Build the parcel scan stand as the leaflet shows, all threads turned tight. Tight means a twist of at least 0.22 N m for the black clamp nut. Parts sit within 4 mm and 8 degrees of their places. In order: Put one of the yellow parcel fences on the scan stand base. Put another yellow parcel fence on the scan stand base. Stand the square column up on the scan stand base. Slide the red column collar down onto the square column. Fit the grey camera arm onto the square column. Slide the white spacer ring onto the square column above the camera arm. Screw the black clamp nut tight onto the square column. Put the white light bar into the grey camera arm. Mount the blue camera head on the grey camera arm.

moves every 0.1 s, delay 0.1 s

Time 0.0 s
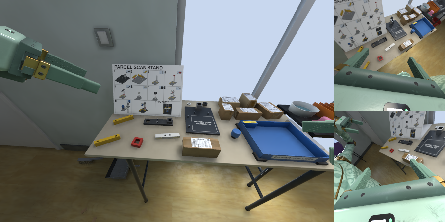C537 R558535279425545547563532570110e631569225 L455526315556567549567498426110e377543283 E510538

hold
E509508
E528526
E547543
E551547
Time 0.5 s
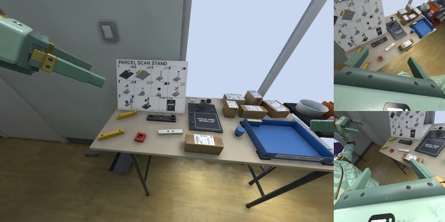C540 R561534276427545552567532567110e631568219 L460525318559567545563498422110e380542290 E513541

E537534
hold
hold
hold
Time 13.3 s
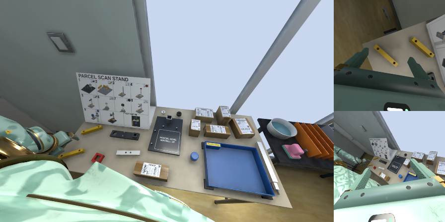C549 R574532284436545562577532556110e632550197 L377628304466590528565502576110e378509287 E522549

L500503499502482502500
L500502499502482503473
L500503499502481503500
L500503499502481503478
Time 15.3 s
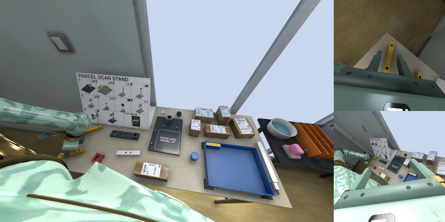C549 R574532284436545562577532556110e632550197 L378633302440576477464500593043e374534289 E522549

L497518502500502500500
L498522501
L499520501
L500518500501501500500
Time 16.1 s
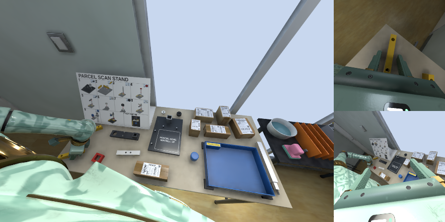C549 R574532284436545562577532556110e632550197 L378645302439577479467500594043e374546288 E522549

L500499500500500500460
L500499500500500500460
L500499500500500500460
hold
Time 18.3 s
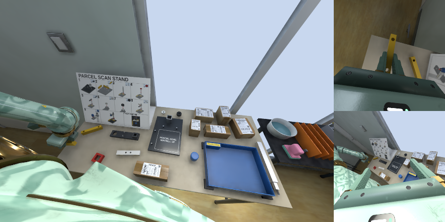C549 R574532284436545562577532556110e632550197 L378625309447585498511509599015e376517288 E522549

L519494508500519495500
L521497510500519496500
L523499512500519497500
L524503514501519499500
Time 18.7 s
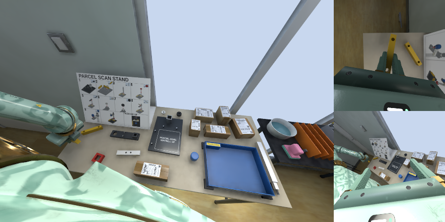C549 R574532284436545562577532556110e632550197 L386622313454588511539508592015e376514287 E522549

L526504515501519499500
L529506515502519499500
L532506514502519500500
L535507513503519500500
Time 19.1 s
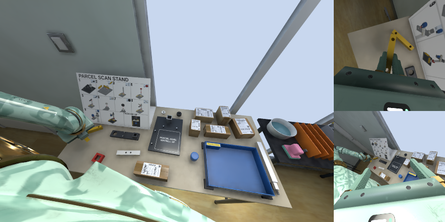C549 R574532284436545562577532556110e632550196 L396624318459589522559507580015e375521288 E522549

L538508511503520500500
L542509510503520500500
L545508509503520500500
L548508508503519500500
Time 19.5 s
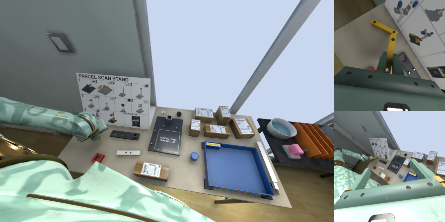C549 R574532284436546562577532556110e632550196 L413628324468587537582505558015e374536289 E522549

L551508506504519500500
L554507504504519500500
L556505503505519499500
L557504501505519499500
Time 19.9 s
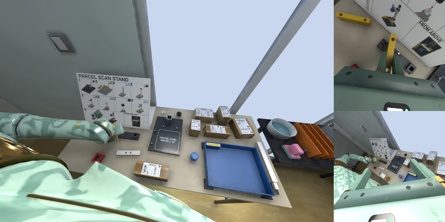C549 R574532284436546562577532556110e632550196 L434631327480585548594503533015e378561289 E522549

L559502499506519499500
L559500497506518499500
L559498496506518499500e534538506
L557497495506517499500e535532507
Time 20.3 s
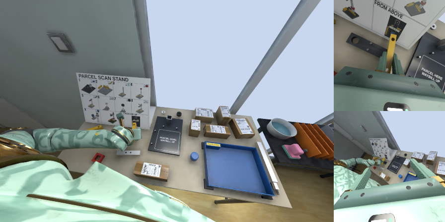C549 R574532284436546562577532556110e632550196 L458632327495581558600501508015e389582289 E522549

L552497494505515499500e532525506
L536503495504510499500
L519510497502506499500
L507509498
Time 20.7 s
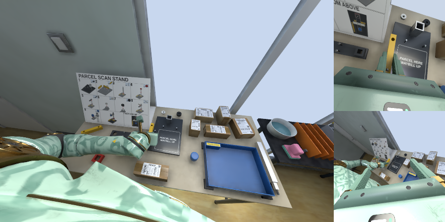C549 R574532284436546562577532556110e632550196 L479632325508577564599501487015e402593291 E522549

L501503499500501499500
hold
L499500500
hold
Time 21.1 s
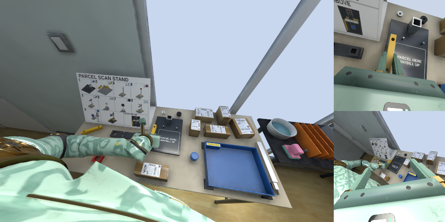C549 R574532284436545562577532556110e632550196 L481634324510576564599500484015e403593291 E522549

L500500500
hold
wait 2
L500501500500500501500
L500502500500500502500
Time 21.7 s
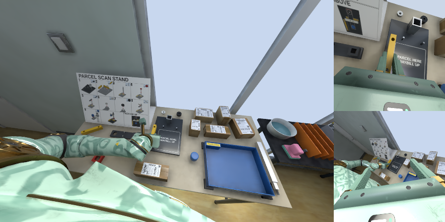C549 R574532284436545562577532556110e632550196 L481634324510576564599500485015e403593291 E522549

L500507500
L499511500
L499513500
L500512500
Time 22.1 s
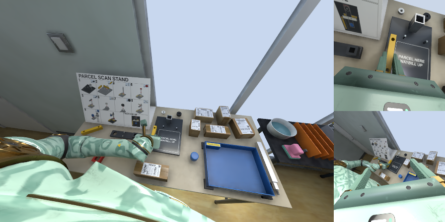C549 R574532284436545562577532556110e632550196 L481637324509576564599502485015e404594291 E522549

L500507499
hold
hold
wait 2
L500502500
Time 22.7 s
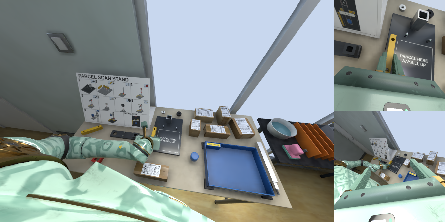C549 R574532284436545562577532556110e632550196 L481640324509576564599502484015e404594291 E522549

L500504500
L500505500
L500504500
L500503499
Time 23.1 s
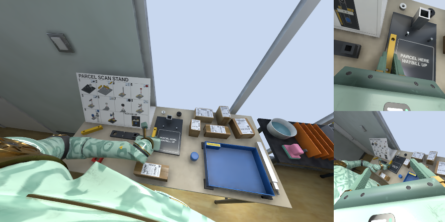C549 R574532284436545562577532556110e632550196 L481642325509576564599502484015e404594291 E522549

hold
hold
L500502499500500500515
hold
hold
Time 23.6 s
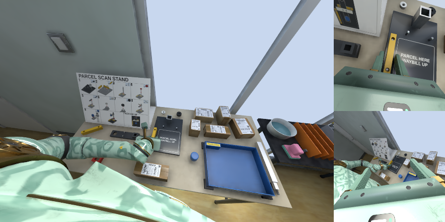C549 R574532284436545562577532556110e632550196 L481643324509577563599502484030e404594291 E522549

hold
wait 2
L499490496
L497479492
L492475492500502500500
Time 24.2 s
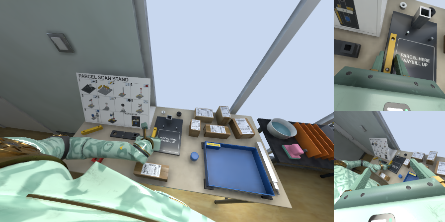C549 R574532284436545562577532556110e632550196 L481641324509577564599501484030e404594290 E522549

L484478496499505501500
L469487502499509501500
L456496508498513501503
L449500510498515501500
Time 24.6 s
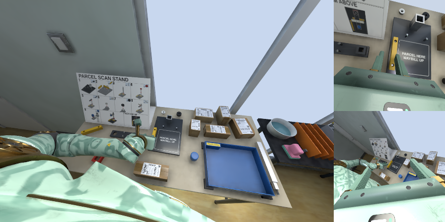C549 R574532284436545562577532556110e632550196 L474633322513577562597502478030e395586291 E522549

L448500510498516502503
L449500509498516502500
L448500509497516501500
L448500509497516501500
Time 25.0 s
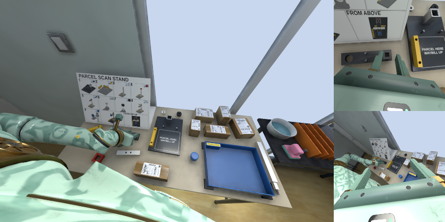C549 R574532284436545562577532556110e632550196 L453633326524579556590504456034e376554290 E522549

L448500509497516501503
L449500509497516501500
L448500508497516501500
L448500508498516501500
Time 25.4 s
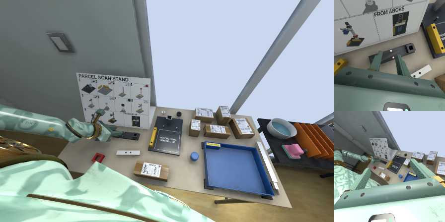C549 R574532284436545562577532556110e632550196 L431633330534582546577503437037e372530286 E522549

L448500507497516502503
L448500507497516502500
L447501508497516502500e496505490
L451501508498516501500e499507500
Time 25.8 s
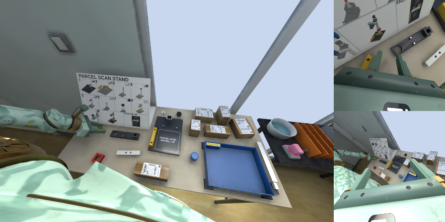C549 R574532284436545562577532556110e632550196 L408633334541585534560502420040e370526279 E522549

L455501507498514501500e501508506
L465500506498511501500e501508505
L476500503499507501503
L488499502500504500500
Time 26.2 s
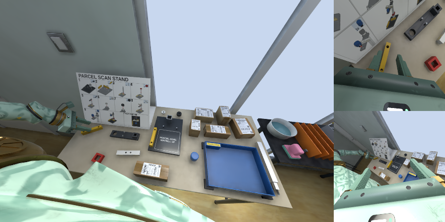C549 R574532284436545562577532556110e632550196 L391633336545586523545501411040e370529279 E522549

hold
hold
hold
hold
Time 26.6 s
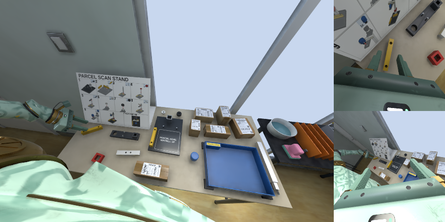C549 R574532284436545562577532556110e632550196 L387633337546586520540500408043e370530280 E522549

hold
L501510499499500501500
L501520499499501502500
L502524500
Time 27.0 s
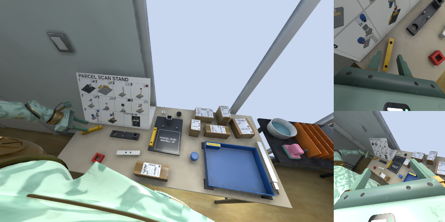C549 R574532284436545562577532556110e632550197 L387636337546587520540500408043e370531281 E522549

L501521500
L501519500
L500515500
L500509500
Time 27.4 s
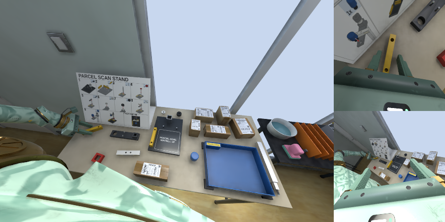C549 R574532284436545562577532556110e632550197 L387644337545587519539500408043e372537284 E522549

hold
hold
L500499499500500501460
L500500500500500501460
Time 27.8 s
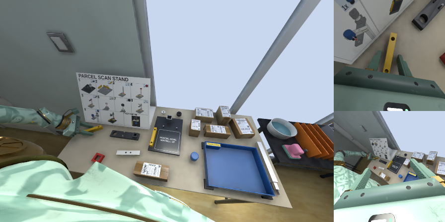C549 R574532284436545562577532556110e632550197 L387646337545587519539500408043e372539285 E522549

L500500500500500500470
hold
hold
hold
L502489499
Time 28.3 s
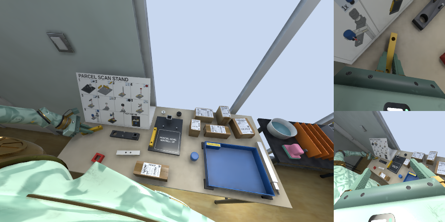C549 R574532284436545562577532556110e632550197 L387646337544588519539500408015e372539285 E522549

L507479497500501500500
L522476492500503500500
L538481488500506500500
L549487485500507499500
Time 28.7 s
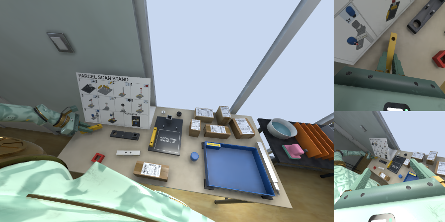C549 R574532284436545562577532556110e632550197 L391640335544588518538500407015e371533282 E522549

L552491484500508499500
L553493482500508499500
L553493482500508500500
L553493483499508500500
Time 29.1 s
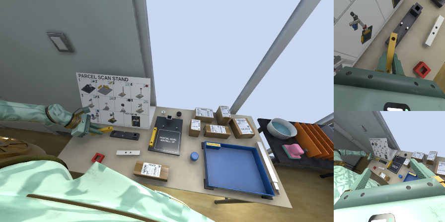C549 R574532284436546562577532556110e632550196 L412636329546587514527501404015e371529282 E522549

L553493485499508500500
L554493488499508499500
L554493492500507499500
L553493499500507500500
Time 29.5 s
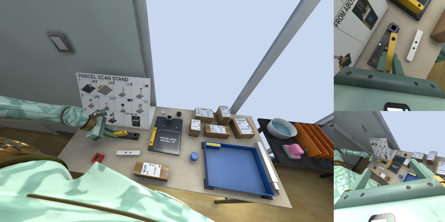C549 R574532284436546562577532556110e632550196 L434633323548588507516500401015e373530287 E522549

L553493505500507500500
L553493511500507500500
L552493515500507499500e518549519
L552493518501507499500
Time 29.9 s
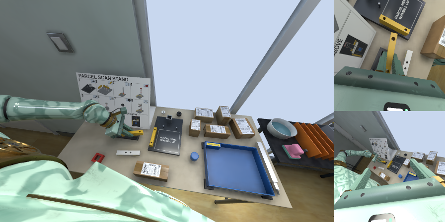C549 R574532284436546562577532556110e632550197 L457630324548588502506499400015e375547291 E522549

L551493518501507500500
L550493517500507500500
L551493518500507500500
L550494518500507500500
